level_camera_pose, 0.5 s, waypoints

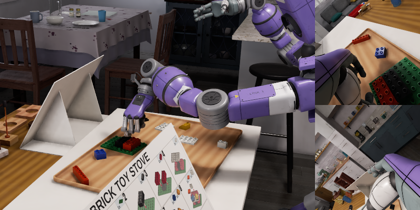R 207 263 1833, -53 20 -82, -82 12 56, 96, tips 15 -12 123, 21 106 124, 4 106 125, -13 107 122. L -60 617 1445, 4 100 2, 52 -4 85, 22, tips 17 -20 107, 17 -72 108, 6 -43 74, -10 -40 66. Base. Camera 680, 1 33 94, 100 -3 0
R552566708447520418418512556096t500500500i500500500m500500500r500500500 L485654611504600502552496585022t500500500i500500500m500500500r500500500 B500500500

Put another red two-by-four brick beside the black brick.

L496653596503600500578497562016t500497500i501506500m500500501r500501500
